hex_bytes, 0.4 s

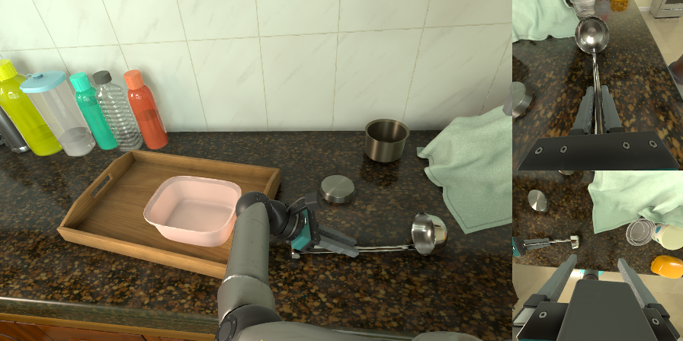R 399 294 430, 0 100 0, 99 0 -14, 80. L 136 589 409, 82 57 -1, -1 -1 -100, 15. Camera 609, -7 66 75, 99 10 0

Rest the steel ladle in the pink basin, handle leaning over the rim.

8008008008008008000007FB8017FD808810807E78
